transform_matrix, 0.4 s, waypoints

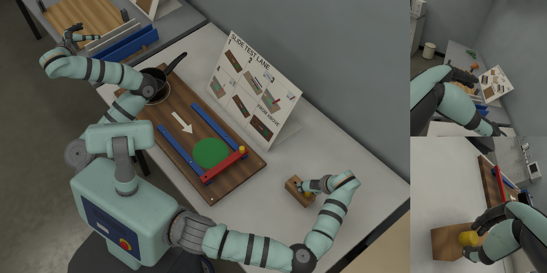R 483 -427 895, 26 9 -96, -31 95 0, 27, tips 13 21 104, 20 60 105, 5 60 105. L 388 378 1354, 93 -17 -31, -16 -98 8, 81, tips 13 10 103, 18 -89 104, 3 -89 105. Base. Camera -210 -586 2259, 42 37 -83, 57 -82 -8
right matrix: -0.915 -0.308 0.259 0.483 -0.296 0.951 0.088 -0.427 -0.274 0.004 -0.962 0.895; gripper: 0.027; thumb: 0.013 0.021 0.104; index: 0.020 0.060 0.105; middle: 0.005 0.060 0.105
left matrix: 0.320 -0.156 0.934 0.388 0.028 -0.984 -0.174 0.378 0.947 0.082 -0.311 1.354; gripper: 0.081; thumb: 0.013 0.010 0.103; index: 0.018 -0.089 0.104; middle: 0.003 -0.089 0.105
base: 0.000 0.000 0.000

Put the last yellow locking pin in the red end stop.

right matrix: -0.915 -0.307 0.260 0.483 -0.295 0.952 0.087 -0.427 -0.274 0.003 -0.962 0.886; gripper: 0.018; thumb: 0.013 0.027 0.103; index: 0.020 0.055 0.104; middle: 0.005 0.056 0.104
left matrix: 0.319 -0.158 0.935 0.388 0.030 -0.984 -0.176 0.379 0.947 0.084 -0.309 1.354
